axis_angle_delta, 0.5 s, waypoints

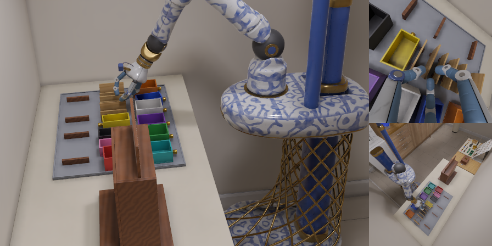R 583 -144 890, 58 3 -81, 4 -100 -1, 23, tips 0 -19 147, 17 10 146, -17 10 146. Base. Camera 543 1784 1871, -9 -86 -50, -99 12 -3

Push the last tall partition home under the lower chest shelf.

position: 0.0 -0.2 -2.5; rotation: -0.42 0.54 -0.73 0.7; gripper: 1.4; thumb: 0.0 0.6 0.0; index: -0.4 -0.2 0.0; middle: 0.4 -0.2 0.0
base: 0.0 0.0 0.0
